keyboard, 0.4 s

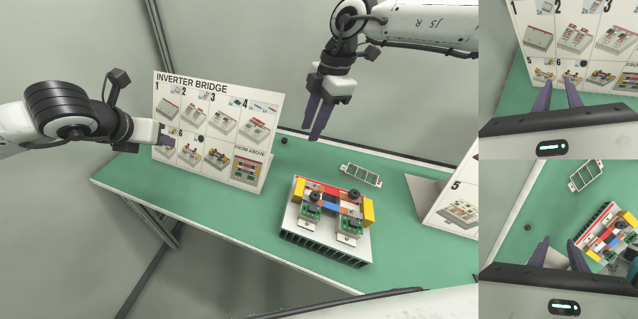R 208 311 402, 0 100 0, 11 0 -99, 45. L -214 325 371, 9 77 63, 99 0 -14, 32. Base. Camera 472, 0 73 68, 100 0 0

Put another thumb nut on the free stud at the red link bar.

R> d1 s1 L> d1 B 15 0 1.0
